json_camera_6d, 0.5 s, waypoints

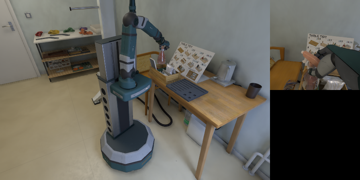R 268 -396 1426, -11 37 92, 98 -13 17, 26, tips 15 25 124, 24 67 125, 6 66 125. Base. Camera 1475, -2 -83 -56
{"arm": {"position": [0.268, -0.396, 1.426], "rotation": [-0.189, -0.917, 0.350, 0.976, -0.135, 0.173], "gripper": 0.026, "thumb": [0.015, 0.025, 0.124], "index": [0.024, 0.067, 0.125], "middle": [0.006, 0.066, 0.125]}, "base": [0.000, 0.000, 0.000]}

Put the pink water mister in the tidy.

{"arm": {"position": [0.265, -0.361, 1.449], "rotation": [-0.186, -0.918, 0.352, 0.977, -0.133, 0.168], "gripper": 0.012, "thumb": [0.018, 0.044, 0.119], "index": [0.022, 0.057, 0.122], "middle": [0.006, 0.059, 0.122]}, "base": [0.000, 0.000, 0.000]}
